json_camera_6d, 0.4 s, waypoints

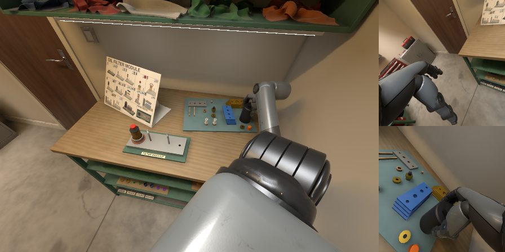R 332 -91 799, 0 67 75, -17 -74 66, 58, tips 16 10 124, 27 84 125, 6 85 124, -13 40 60. L -548 212 306, 0 67 74, 74 50 -45, 96, tips 17 13 122, 29 -106 123, 6 -107 125, -18 -107 121. Base. Head -48 48. Camera 623, 0 -67 -74
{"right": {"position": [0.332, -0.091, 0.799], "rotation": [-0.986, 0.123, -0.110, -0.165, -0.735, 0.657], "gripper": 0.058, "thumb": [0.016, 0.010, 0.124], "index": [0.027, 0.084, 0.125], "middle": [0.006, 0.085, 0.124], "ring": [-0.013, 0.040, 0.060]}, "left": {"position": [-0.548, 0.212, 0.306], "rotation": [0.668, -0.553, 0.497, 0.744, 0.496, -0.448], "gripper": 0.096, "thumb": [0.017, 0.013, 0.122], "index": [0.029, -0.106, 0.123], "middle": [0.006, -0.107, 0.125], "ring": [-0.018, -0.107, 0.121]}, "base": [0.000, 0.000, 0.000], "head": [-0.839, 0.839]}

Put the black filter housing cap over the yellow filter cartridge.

{"right": {"position": [0.330, -0.098, 0.790], "rotation": [-0.986, 0.127, -0.113, -0.169, -0.735, 0.657], "gripper": 0.043, "thumb": [0.019, 0.043, 0.117], "index": [0.026, 0.067, 0.123], "middle": [0.006, 0.067, 0.121], "ring": [-0.013, 0.041, 0.057]}, "left": {"position": [-0.548, 0.212, 0.306], "rotation": [0.668, -0.554, 0.497, 0.744, 0.496, -0.447], "gripper": 0.096, "thumb": [0.017, 0.013, 0.122], "index": [0.029, -0.106, 0.123], "middle": [0.006, -0.107, 0.125], "ring": [-0.018, -0.107, 0.121]}, "base": [0.000, 0.000, 0.000], "head": [-0.838, 0.839]}
